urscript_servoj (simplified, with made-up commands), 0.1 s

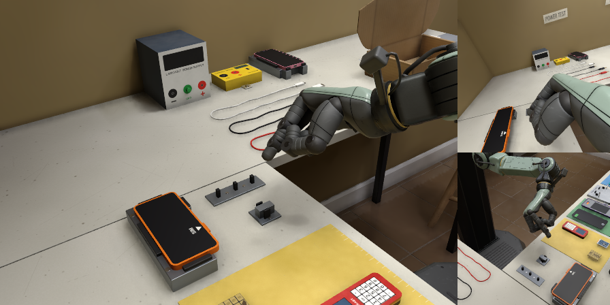R joints -9 2 101 -55 -80 132, 609 -116 131, 73 -23 -64, -30 -95 0, 0, tips 27 52 97, 23 56 148, 8 53 90, -13 49 80. Torso joints 738. Camera 893 336 461, -36 -77 -52, -89 46 -6
servoj([-0.1491, 0.0310, 1.7568, -0.9621, -1.4029, 2.3085])
rq_move(255)
set_thumb([0.027, 0.052, 0.097])
set_index([0.023, 0.056, 0.148])
set_middle([0.008, 0.053, 0.090])
set_ring([-0.013, 0.049, 0.080])
set_torso([0.738])

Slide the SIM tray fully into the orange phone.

servoj([-0.1542, 0.0249, 1.7753, -0.9652, -1.4154, 2.3018])
set_thumb([0.027, 0.053, 0.096])
set_index([0.023, 0.058, 0.149])
